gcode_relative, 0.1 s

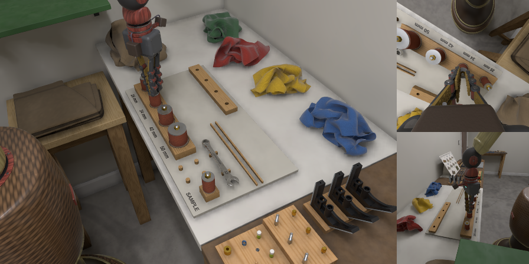R 510 148 101, 1 0 -100, -53 85 0, 12. Base. Camera 310 -681 705, 27 67 -69, 90 -43 -7

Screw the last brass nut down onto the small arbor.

G91 G1 X-0.4 Y0.0 Z0.1 A0.0 B0.0 C0.0 S19.7
